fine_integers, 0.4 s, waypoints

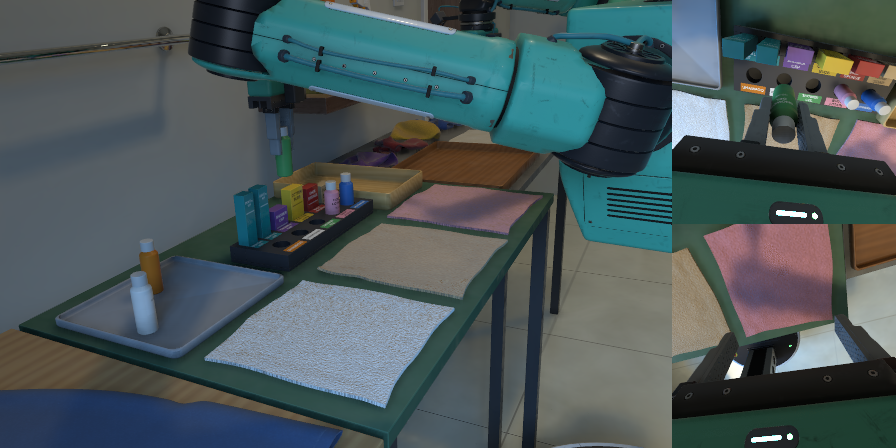R 431 -256 989, 0 0 -100, 0 -100 0, 110. L 636 111 943, 0 1 -100, 11 -99 -1, 28. Base. Camera -68 942 1173, 55 -77 -33, -82 -57 -6
43092,-25623,98897,-31413,3,30,11000,63572,11106,94261,-31305,-1655,26,2793,0,0,0

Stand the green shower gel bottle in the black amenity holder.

43082,-25583,98870,-31415,3,18,11000,62295,4151,92261,-31354,-1660,3,2421,28,-69,1
